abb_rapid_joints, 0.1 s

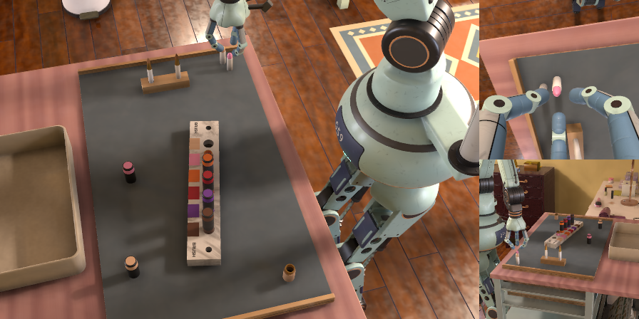R joints 43 26 119 6 33 -100, 307 -294 92, 0 1 -100, 62 79 1, 29, tips 0 -22 146, 19 11 146, -20 11 146. Torso joints 317. Base. Camera 596 783 1073, -18 -58 -79, -96 27 2
MoveAbsJ [43.5,25.7,118.5,6.0,33.1,-100.2], vmax, fine, tool0;
g_MoveTo 28.8;
Set_thumb [0.0,-22.1,146.1];
Set_index [19.3,11.5,146.3];
Set_middle [-19.8,11.0,146.1];
Set_torso [317.2];
Set_base [0.0,0.0,0.0];

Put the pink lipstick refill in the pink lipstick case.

MoveAbsJ [43.7,26.1,118.6,5.6,32.4,-100.2], vmax, fine, tool0;
g_MoveTo 29.0;
Set_thumb [0.0,-22.2,146.1];
Set_index [19.3,11.6,146.3];
Set_middle [-19.9,11.1,146.0];
